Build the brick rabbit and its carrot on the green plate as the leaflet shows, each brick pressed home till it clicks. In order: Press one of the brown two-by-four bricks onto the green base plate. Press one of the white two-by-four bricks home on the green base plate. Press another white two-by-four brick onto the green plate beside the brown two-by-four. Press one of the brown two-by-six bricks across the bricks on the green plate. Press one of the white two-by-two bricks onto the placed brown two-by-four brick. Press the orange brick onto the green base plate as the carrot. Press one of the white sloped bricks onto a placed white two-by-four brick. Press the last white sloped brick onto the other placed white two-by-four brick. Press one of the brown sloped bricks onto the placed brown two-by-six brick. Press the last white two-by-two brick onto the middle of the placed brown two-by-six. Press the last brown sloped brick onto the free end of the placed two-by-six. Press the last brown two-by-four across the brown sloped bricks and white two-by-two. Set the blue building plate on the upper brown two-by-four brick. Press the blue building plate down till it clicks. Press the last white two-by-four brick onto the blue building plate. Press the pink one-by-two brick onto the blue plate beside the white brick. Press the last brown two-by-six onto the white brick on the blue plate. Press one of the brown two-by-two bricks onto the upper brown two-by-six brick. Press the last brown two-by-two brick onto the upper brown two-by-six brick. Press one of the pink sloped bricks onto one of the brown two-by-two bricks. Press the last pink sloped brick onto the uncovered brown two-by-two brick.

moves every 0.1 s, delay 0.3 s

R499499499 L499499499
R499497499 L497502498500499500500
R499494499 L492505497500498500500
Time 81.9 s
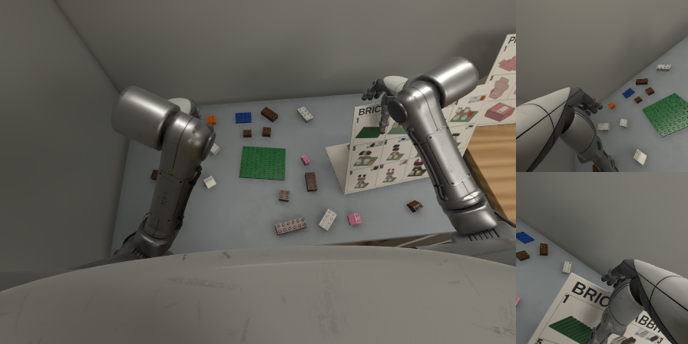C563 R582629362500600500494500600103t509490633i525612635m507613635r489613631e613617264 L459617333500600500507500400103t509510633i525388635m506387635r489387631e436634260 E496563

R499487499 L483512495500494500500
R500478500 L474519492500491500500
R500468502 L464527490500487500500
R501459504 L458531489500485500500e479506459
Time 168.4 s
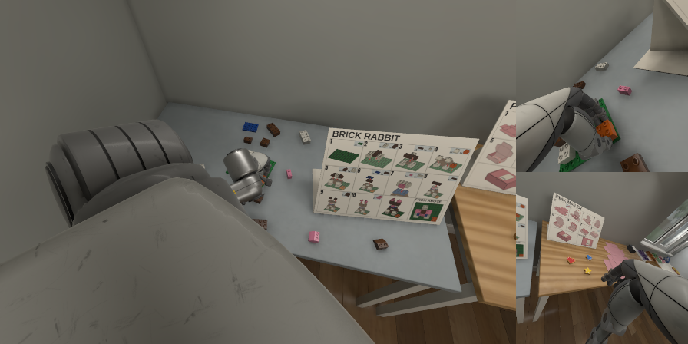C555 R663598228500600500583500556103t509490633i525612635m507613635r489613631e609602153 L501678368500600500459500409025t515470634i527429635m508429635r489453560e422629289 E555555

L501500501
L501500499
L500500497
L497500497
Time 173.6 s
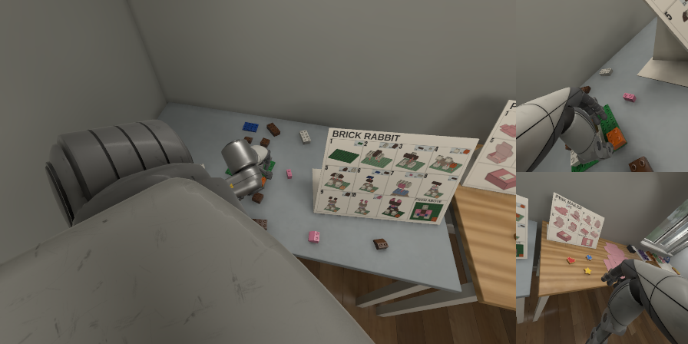C555 R663598228500600500583500556103t509490633i525612635m507613635r489613631e609602153 L501668368500600500459500409042t514479634i526420635m507420635r489457571e420627292 E555555

Lt499507501i498490502m499509496
Lt497518502i495479502m499524478
Lt496526500i493475499m499530458
Lt497523498i494480497m500520454
Li496489497m500505474
Li497496499m501502492
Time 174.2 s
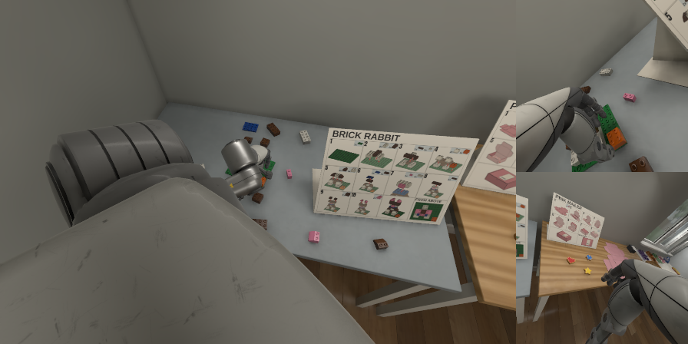C555 R663598228500600500583500556103t509490633i525612635m507613635r489613631e609602153 L501668368500600500459500409054t511492636i522403638m506440619r489457571e420627292 E555555

Lm501500496
hold
L499498500t501495501i500502501
L499494500500499500500t501492501i500504501
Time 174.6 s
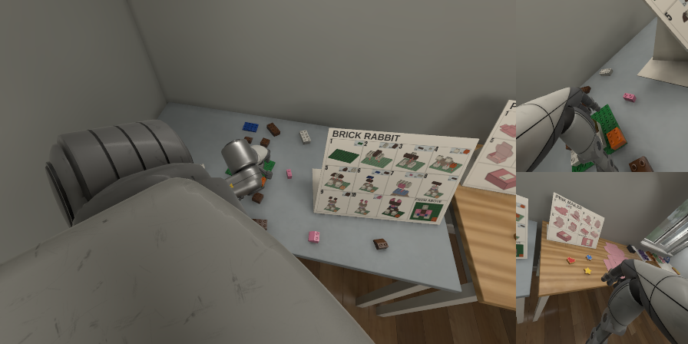C555 R663598228500600500583500556103t509490633i525612635m507613635r489613631e609602153 L501668368500600500459500409072t509510633i517388634m506453584r489457571e420627292 E555555

L496491499500497500500t502490500i500507500
L490489498500495500500t502490500i500509500
L483491497500491500500t502491500i500510500
L476494496500487500500t502491500i500510500
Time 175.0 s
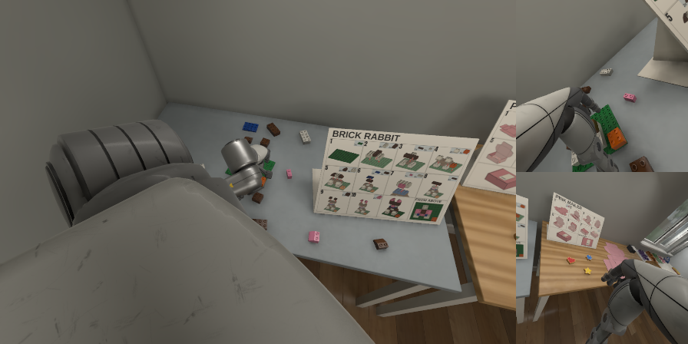C555 R663598228500600500583500556103t509490633i525612635m507613635r489613631e609602153 L501667368500600500460500408064t510503634i516393636m507453580r489457571e420628292 E555555

L471498496500483500500t502490500i500510500
L468500495500481500500t502490500i500510500
L467502495500481500500t502490500i500510500
L467503495500481501500t500498500i500503500
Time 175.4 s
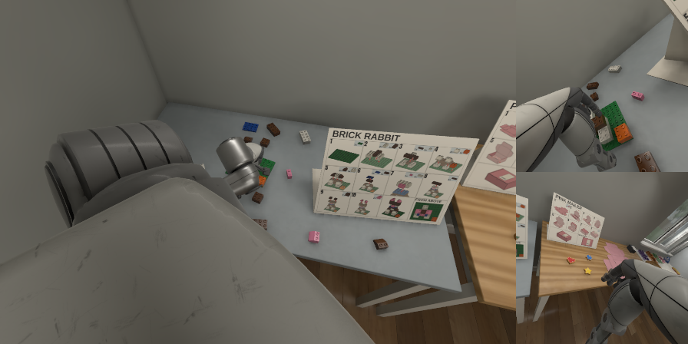C555 R663598228500600500583500556103t509490633i525612635m507613635r489613631e609602153 L493664367500600500474500404044t512491634i516407636m507453580r489457571e419628285 E555555

L467503495500481501500t501483497i502517497m500500498r500499498e503501478
L467502495500481501500t500502500i500503500m500500501r500499500
L466502495500481501500t500501500i499500500m500500501r500500501
L467503495500481500500t499504501i499495501e497497488
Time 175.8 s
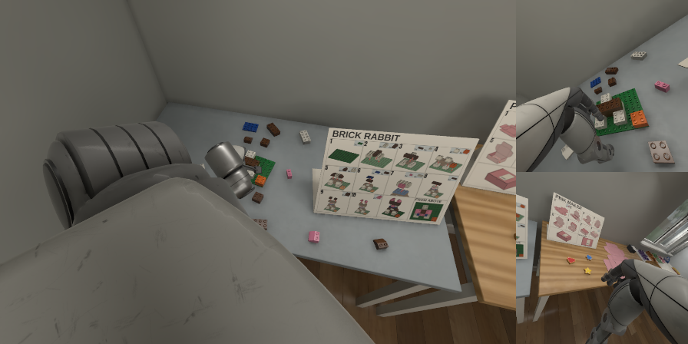C555 R663598228500600500583500556103t509490633i525612635m507613635r489613631e609602153 L480665365500600500500500400030t513481634i516417636m507453580r489457571e421629275 E555555

L467503495500481500500e491494493
L466502496501481501500e492495494
L466503495500481501500e490494496
L467503495500481501500e492495497
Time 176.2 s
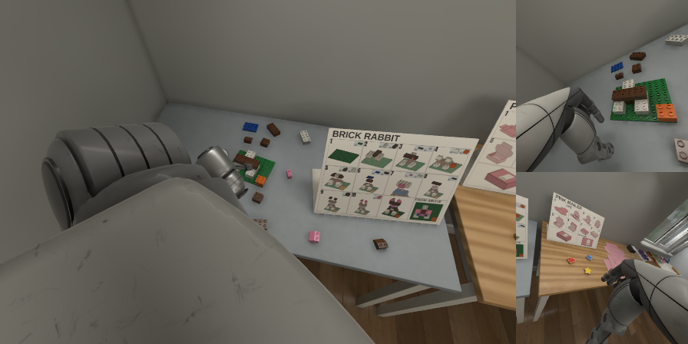C555 R663598228500600500583500556103t509490633i525612635m507613635r489613631e609602153 L467666363501600500527500404026t514479634i516420635m507453580r489456571e419628269 E555555

L467502495500481500500e498498495
L467502495500481500500e495497497
L467502495500481500500e492495500
L466502496500481501500e497497499
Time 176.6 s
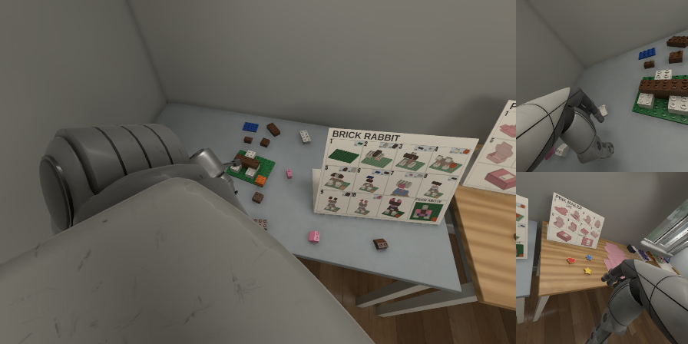C555 R664598228500600500583500556103t509490633i525612635m507613635r489613631e609602153 L455667361500600500549500413026t514479634i516420636m507453580r489457572e417626267 E555555

L466503495499481501500e503500496
L467503495499481500500e497497500
L467502495500481500500e491495503
L466502495500481501500e495498502
